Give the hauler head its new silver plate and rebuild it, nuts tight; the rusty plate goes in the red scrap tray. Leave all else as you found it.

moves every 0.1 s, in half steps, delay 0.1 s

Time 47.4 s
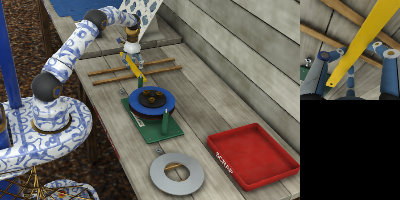C537 R489749653500600499591501542059t500483648i540527647m459527647e454655586

R501538498t500520490i503489498m497487501
R500528500t500523489i502486499m498484500
R500514500t500526488i502482500m499481498
hold
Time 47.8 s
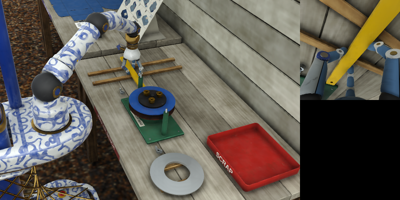C537 R489757653500600499591500542060t500484648i541527645m458526648e455659588

R500500500
Rt500507497i499494501m502495498
Rt500494499i502498501m499498499
Rt500480496i503498500m498499499
Rt500485494i504499500m496499501
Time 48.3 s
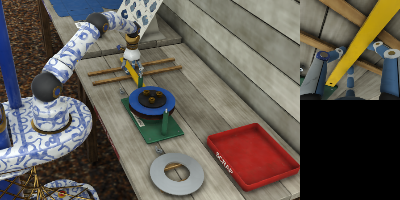C537 R489757653500600500591500542066t500477647i542526647m458526647e455659588

Rt500478496i504501499m495501502
Rt500490501i501502499m499501501
R500500500t500497504i499501500
Rt500505503i499500500m502500499
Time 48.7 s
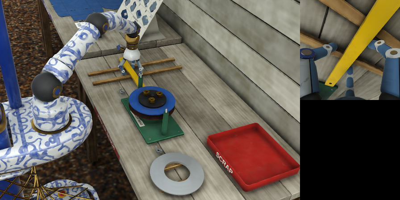C537 R489757653500600500591500542081t500459646i545527646m455526648e455660588

Rt500506501
Ri501500500m500500499
hold
Rt500502500
Rt500501500m499500500
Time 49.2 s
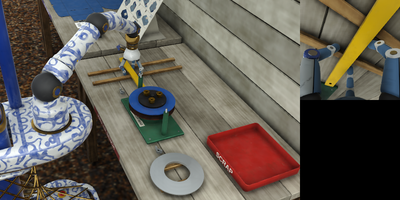C537 R489757653500600500591500542076t500466647i545527646m455526647e455660588

Ri501499500
R500492500t500503500i498498500m502498500
R500454500500502500500t500506500i493495501m507496500
R500412500500508500500i489494501m510494500
R499390497500526500500t500505500i490494500m510494500
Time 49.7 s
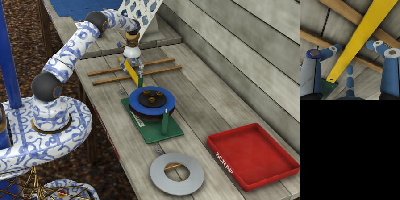C537 R489751653500600500591500540067t500470647i541524647m459524647e454658588

R499386497500550500500i489494500m511494500
R502392492500574500500t500502500i489494500m511494500
R507402479500592500500i489494500m511494500
R521426455499600502500t500512496i486492495m514492495
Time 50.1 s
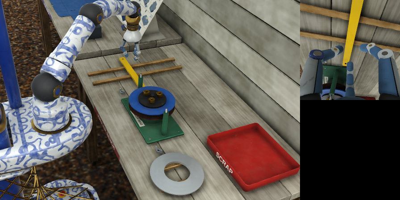C537 R490728652500600500600500500045t500474647i528516647m472516647e450648584

R530450430499602502500t500501500i498499500m502499500
R539474410500602500500t500497501i500500501m500500501
R542488398500600500500m498501502
R547496394499598502500
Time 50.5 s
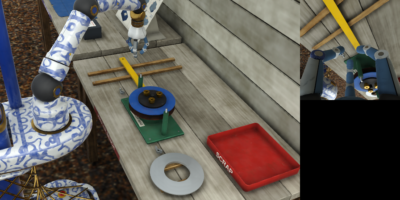C537 R497719636500600500573500432035t500475647i522513647m477513647e447638576

R547500394497594501500
R547500394498594499500
R545498393498594499500
R546498391500594500500
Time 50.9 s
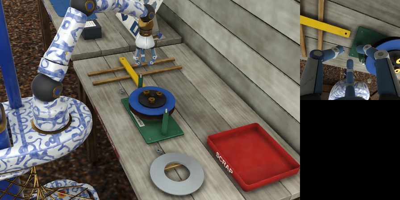C537 R508718611500600500503500400036t500474647i522513647m478513647e445629566

R545500393500594500500
R547500394498594499500
R544500395497594501500
R542500400498590499500
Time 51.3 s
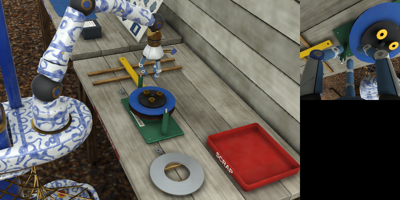C537 R516719591500600500445500416036t500474647i522513647m478513647e446626562

R540502408500588500500
R530508430500584500500
R520512452498578499500e505518527
R508508477498548499500e499516530
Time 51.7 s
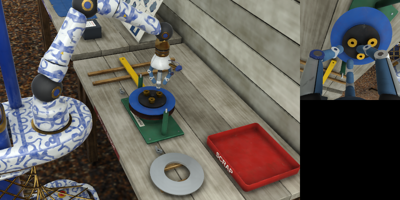C537 R524720573500600500404500472036t500474647i522513647m478513647e449628561

R503502495
R503500499500502500500
R500500500
R499504502
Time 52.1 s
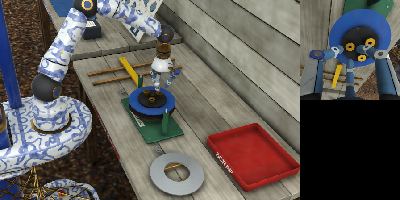C537 R524720572500600500402500480036t500474647i522513647m478513647e449629563

R500524500e502514521
R500546500e508524530
R499548502
R498536499
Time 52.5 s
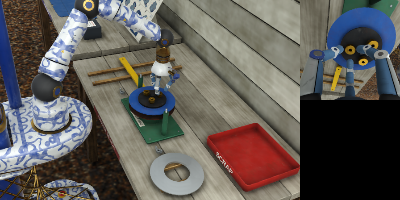C537 R524727572499600500402499480036t500474647i522513647m478513647e450631567

R498518499
hold
hold
hold
hold
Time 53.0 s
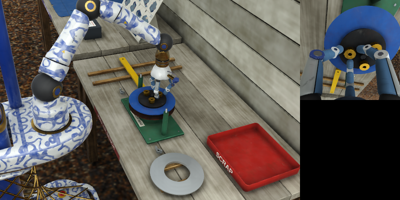C537 R524730572500600500402500480036t500474647i522513647m478513647e451633568

R500500500500498500500t500504500i497498500m503498500
Rt500506500i495497500m505497500
R500500500500496500500t500506500i495497500
Rt500506500i495497500m505497500
R500498500500496500500t500501500i499499500m505497500
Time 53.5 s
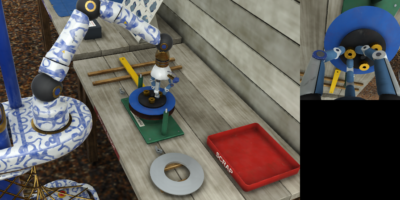C537 R524730572500600500402500478027t500479647i519511647m482511647e451633568

Rt500503498i496497498m503498498
R500500500500496500500t500509496i489494495m509495495
R501500498500488500500t500512495i486492493m512493493
R500500500500450500500
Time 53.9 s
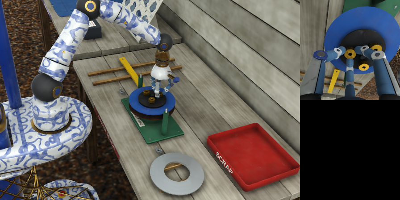C537 R524730572500600500403500476024t500480647i518510647m483510647e451633568

R500498500500408500500t500510496m512494494
R500498500500384500500i488491493m513494493
R500498500500380500500t500512495i486490492m515493493
R500498500500380500500t500513494i485489491m517492491
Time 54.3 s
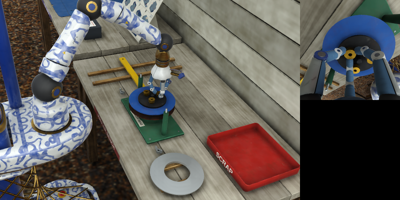C537 R524730572500600500431500427022t500481647i516511647m483509646e453631563

R500498500500380500500i484489491
R500498500500380500500
R500500500500378500500t500509496i489491494m513496495
R500500500500378500500
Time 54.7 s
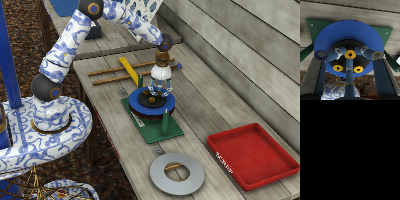C537 R524730572499600500512500401022t500481647i516511647m483509646e455628557

R500498500500380500500t500510495i487490492m514494493
R500498500500380500500t500512495i485489492m516493492
R500500500500380500500t500513494i484488491m518492491
R500500500499380502500
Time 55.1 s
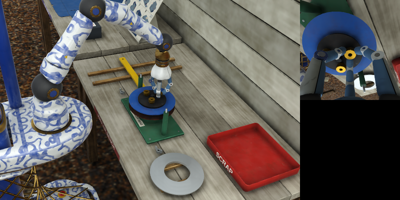C537 R524730572500600499584500446022t500481646i517510647m483509646e457627551

R500498500499380502500
R500498500502380501500
R500500500502380501500
R500500500500380500500
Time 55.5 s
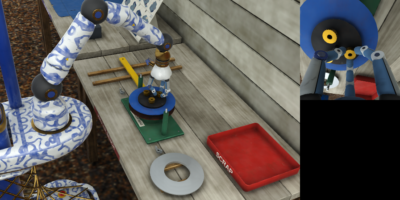C537 R524730572500600500595500531022t500481646i517510647m483509646e459626545

R500500500500380500500
R499500502499380502500
R499500502499380502500
R499500502500380500500
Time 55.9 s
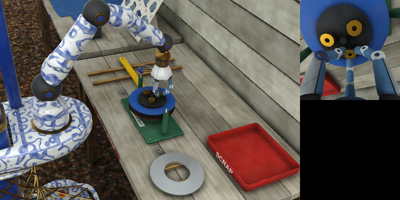C537 R524730572500600500537500593022t500481646i517510647m483509646e462626540

R500500500500380500500
R500500500500380500500
R500500500500380500500
R498500499500380500500
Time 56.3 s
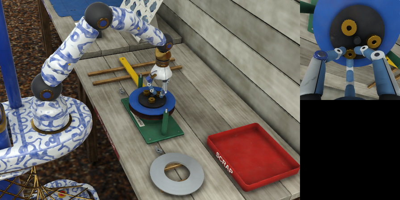C537 R524730572500600499452500588022t500481646i517509647m484509646e464627535

R498500499500380500500
R500500500499380502500
R500500500500380500500
R500500500502380501500
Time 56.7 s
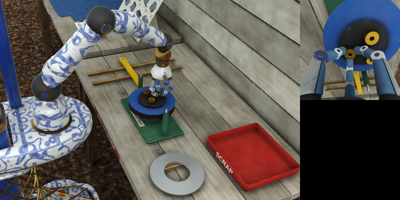C537 R524730572499600499402500518022t500481646i517509647m483509646e467628530

R498500499502388501500
R500500500500430500500
R500500500500474500500
Ri483490490m517493491
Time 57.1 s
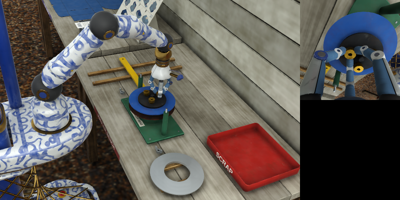C537 R524730572500600500415499448022t500481646i517509647m484509646e470630525

R500500500500500500500
Rt500510496i487492493m513494494
R500500500500502500500t500503499i495497498m505498498
Rt500499500i501500500m499500500
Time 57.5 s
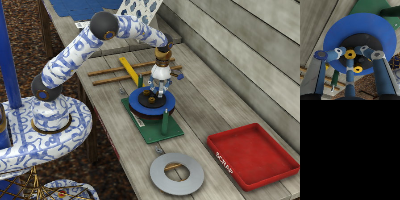C537 R524730572500600500416499446022t500481647i517510647m484509646e470630525

R500500500500504500500t500499500i501500500m499500500
R500500500500512500500t500498500i501501500m499501500
R500494500500552500500t500498500i502501500m498501500
R500488500500594500500t500496500i503502500m497502500
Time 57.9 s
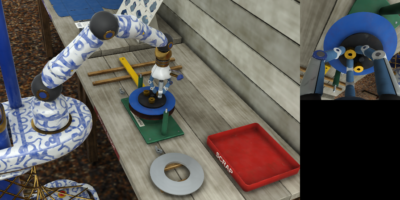C537 R524730572499600500411499454027t500479647i519511647m482511647e470630525

R500488500500616500500t500497500
R500494500500620500500
R500498500500620500500
R500500500500620500500
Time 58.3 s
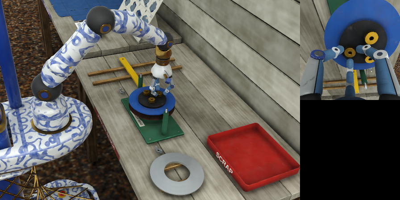C537 R524728572499600500406499534033t500475647i522512647m479512647e466628530

R500500500500620500500
R501500498498620499500
R500498500498622499500
R500498500500620500500
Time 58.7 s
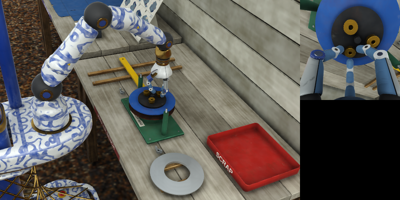C537 R524728572500600500467500594033t500475647i522512647m479512647e464626535

R500500500500620500500
R500500500500620500500
R500500500500620500500
R500500500500622500500
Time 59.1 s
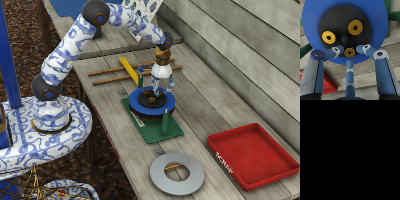C537 R524728572500600500561501580033t500475647i522512647m479512647e461626541

R500500500500622500500
R500500500500620500500
R500498500500620500500
R500498500500620500500
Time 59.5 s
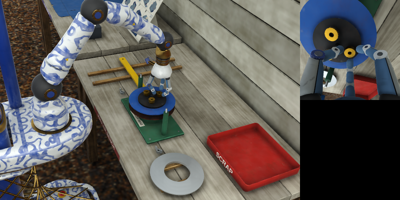C537 R524728572499600500599501514033t500475647i522512647m479512647e459626545

R500500500500620500500
R500500500500620500500
R501500498498622499500
R498500499498620499500
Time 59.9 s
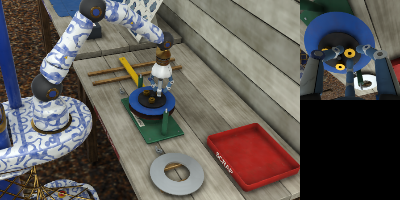C537 R525728572499600500566500424033t500475647i522512647m479512647e457627551

R498500499500620500500
R500500500501620498500
R500500500500620500500
R500500500500620500500
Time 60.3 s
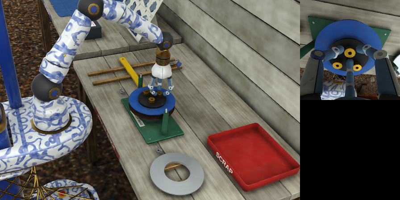C537 R524728572499600500484500401033t500475647i522512647m479512647e454628556

R500498500498620499500
R500500500498620499500
R500506500500622500500
R500512500500614500500e491520540
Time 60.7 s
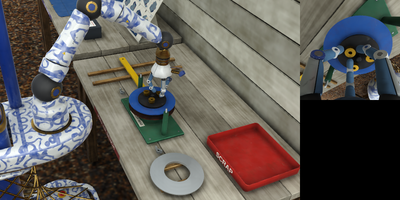C537 R524728572499600500420499441033t500475647i522512647m479512647e453629561

R500508500500572500500e492518532
hold
R501500498
hold
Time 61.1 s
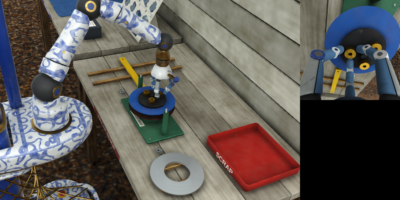C537 R524730572499600500402499480033t500475647i522512647m479512647e451633567

Rt500504500i496498500m503498500
Rt500506500i494497500m505497500
R500500500500498500500t500506500i494497500
R500500500500496500500t500506500i494497499m505497500
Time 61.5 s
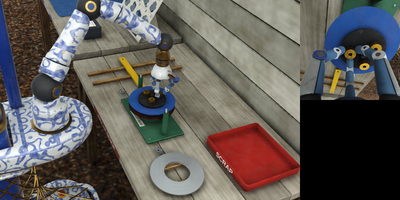C537 R524730572499600500402499479026t500480647i519511648m482511647e451633567

Rt500503498i495497497m504498498
R500500500500496500500t500508496i489493494m510494495
R500500500500488500500t500512494i483490491m516491491
R500498500500450500500t500513494i482489490m518490490
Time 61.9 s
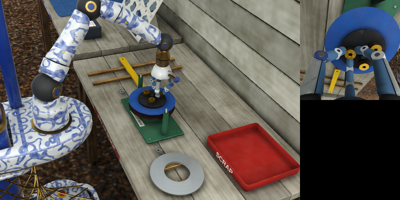C537 R524730572499600500403499476023t500481647i517510647m483510647e452632567

R500498500500406500500
R500498500500384500500m517491491
R500498500500380500500
R500498500500380500500
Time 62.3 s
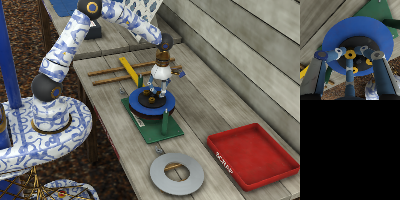C537 R524730572499600500439499421022t500482646i517510647m483509647e453630562

R500498500500380500500
R500498500500380500500
R501498498502380501500m518492491
R501498498502378501500
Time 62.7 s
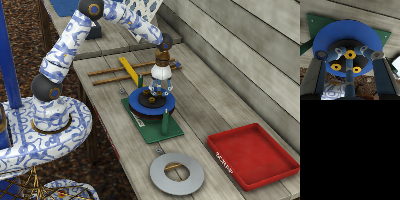C537 R524730572499600500533500405022t500482646i516510647m483509647e456628554

R500498500500380500500
R500498500500380500500
R501498498500380500500
R503498499500380500500
